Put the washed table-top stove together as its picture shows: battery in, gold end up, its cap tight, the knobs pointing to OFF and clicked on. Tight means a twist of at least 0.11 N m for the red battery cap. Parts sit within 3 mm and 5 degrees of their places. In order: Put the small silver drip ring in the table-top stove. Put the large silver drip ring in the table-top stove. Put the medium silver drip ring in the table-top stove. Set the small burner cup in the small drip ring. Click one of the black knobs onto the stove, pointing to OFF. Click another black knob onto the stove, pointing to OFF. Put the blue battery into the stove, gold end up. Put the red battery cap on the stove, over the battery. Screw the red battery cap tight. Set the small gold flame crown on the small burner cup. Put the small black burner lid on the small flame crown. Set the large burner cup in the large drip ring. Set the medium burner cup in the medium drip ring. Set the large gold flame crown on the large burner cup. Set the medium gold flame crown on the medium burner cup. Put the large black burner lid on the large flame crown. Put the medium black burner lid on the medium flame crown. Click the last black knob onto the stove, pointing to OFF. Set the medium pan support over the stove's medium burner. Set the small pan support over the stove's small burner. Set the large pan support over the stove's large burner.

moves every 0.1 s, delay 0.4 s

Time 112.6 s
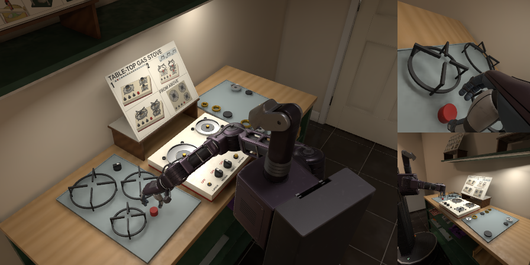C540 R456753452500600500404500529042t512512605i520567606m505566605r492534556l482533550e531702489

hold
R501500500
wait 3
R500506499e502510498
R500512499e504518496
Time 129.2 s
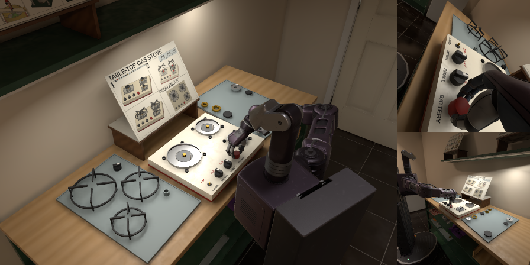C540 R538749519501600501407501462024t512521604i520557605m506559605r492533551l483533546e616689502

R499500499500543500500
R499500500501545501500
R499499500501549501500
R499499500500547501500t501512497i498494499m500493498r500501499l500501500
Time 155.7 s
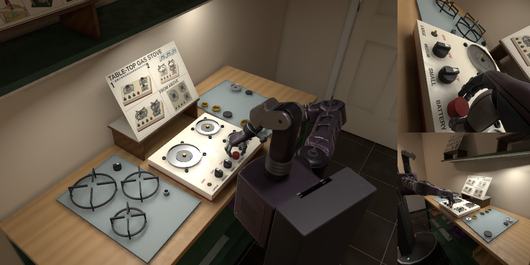C540 R538750519501600501401501484035t512515604i520563605m505563605r491534554l482533548e619684501

R500500498500494499500t500499500i500496500m500495500
R500499499500500500500i500498500m500499500
Rt500504499m500498499r500500499
Rr500500498l501500498
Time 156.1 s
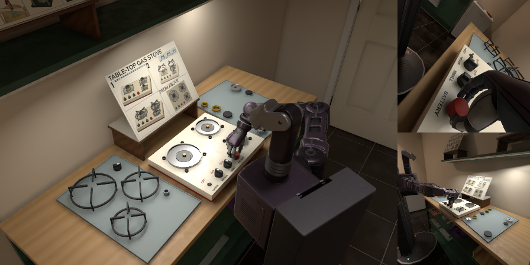C540 R537750519499600500433500425027t513519604i520559605m505558605r492534556l482533550e607689506

Rt500506500i500498500m500497499
Rt500504500i499497499r500500497
Rt500507499i499496499m500496499l500501498
R501500498t501516496i499491498m499491497
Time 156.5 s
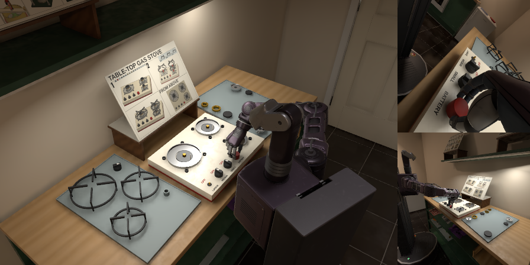C540 R537750519499600500435499424027t513518604i520558605m505557606r492534555l482533550e606690506

R501500498501501499500t502525491i499487496m499487494r500500498l500500498
R501499498501502499500r500500498l500500498
R500499498500504499500t503525492i498487496m500486495r500500498
R500499498500515500500r500500498l500501498
R500499498500529500500r500501498
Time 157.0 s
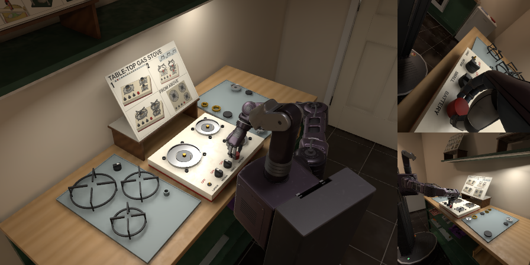C540 R537750519499600500434499425024t512520604i520557605m505557605r492534552l482534547e606690506

R500499498500537500500t504525491
R500499499500539500500e524492489
R500499499501538501500
R500499498501538501500m500486494r500501499l500501499
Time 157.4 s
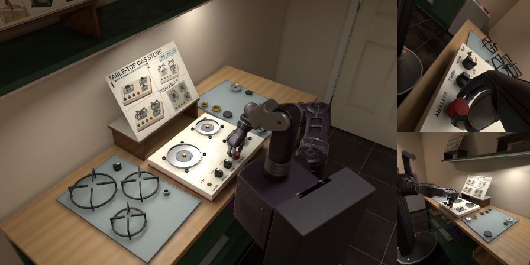C540 R537750519500600500423500437023t511521604i520556605m505556605r492534550l482534544e609690506

R500499498500538500500
R500499498500537500500
R500499499500530501500t507524492r500501499
R500499499500521501500
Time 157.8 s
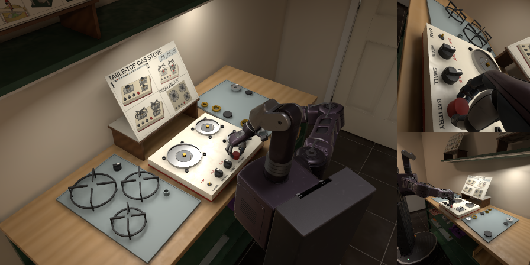C540 R537750519501600501401501489023t511521604i520556605m505557606r492535549l482534544e618687501

R500499499500515500500t511524492m498484493
R500499500500513500500
R500499500501513500500t513524492
R500499499501514500500
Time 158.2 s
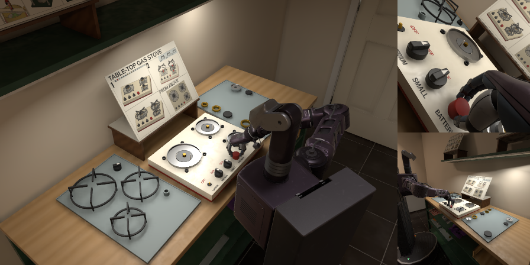C540 R537750518500600500407500536023t507521604i521556605m506558606r492536547l482535543e622687499

R500499500500522500500t514525491
R500499500500532499500e487502508
R501499501500538499500
R501499501500539500500
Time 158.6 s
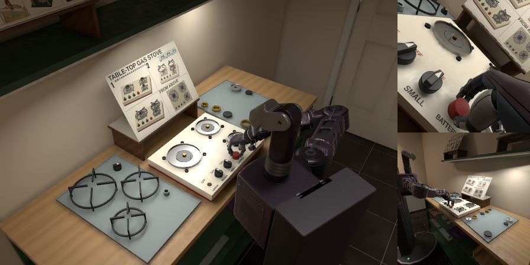C540 R537750518500600501415499553023t507521604i521555605m505558606r492536547l482535543e622688499

R501499501501527500500t515525491m499483493
Rt519525491
hold
R503499501500502500500
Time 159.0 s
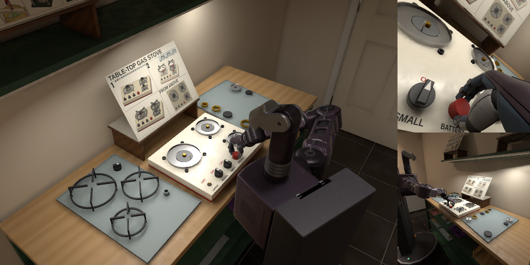C540 R537751518500600500448500586022t506522604i521554605m505558606r492536547l482535543e617690502

Rt503520493m500482492
R501499499500500500500t491512496i498494498m500486495
Rt490506499i498493498m500485495
R503499497i499493498
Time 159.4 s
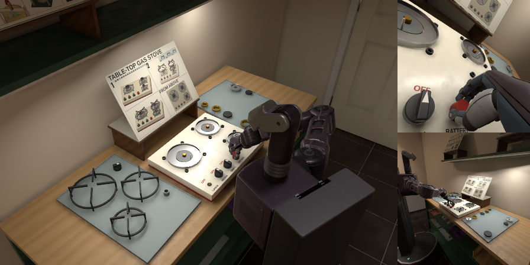C540 R536750518499600501462499592013t522528603i520551604m505557606r492536547l482535543e612691504

Rt492505499i499491497m499484494
Rt495504498
Rt494501500i499494498m500487495
Rt493489504i500504500m501497497r500499501l500500501
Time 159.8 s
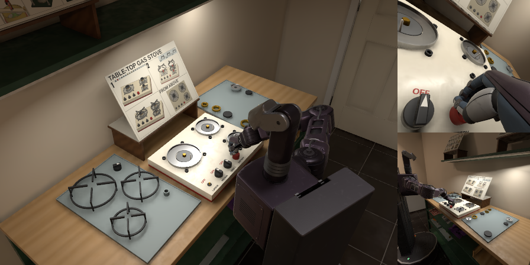C540 R535750519499600501462499593000t524543598i519548604m505554606r492536547l482535543e612692504

Rt492476506i501513501m501507499r500498505l501497504
Rt491472506i501514501m500510499r500498508l500498504
Rt486467506i500512501m500510500
Rt484466505m500506500l500500502
Rt486478500m500501500
Rt497498500
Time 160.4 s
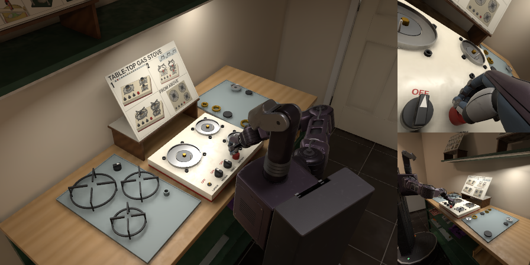C540 R535750519498600501463498593003t525540598i520555605m506557605r492534550l482534545e612692504

R499499499500490499500t502507500l500500501
R502499499500473499500t504510500l500500501
R504499499500462499500t503507500
R503500499500459499500l500500501
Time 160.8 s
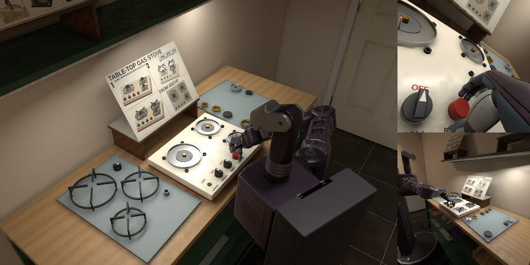C540 R537750519499600501463499593046t509505604i520563605m506564605r492534555l482533548e612692504

R500500499500461500500
R499499499500466501500
R499498500500477501500l501500501e503491499
hold
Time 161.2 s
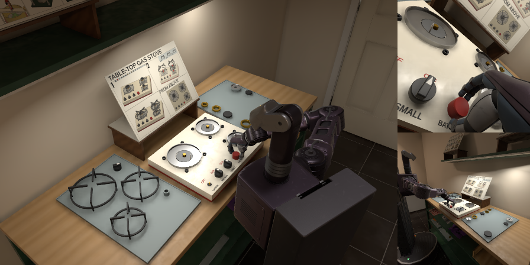C540 R538750518501600500428500570037t512514604i519564605m506563605r492534555l482533549e619690501

R499500499500498500500
hold
hold
Rt500505500i500495500m500495500
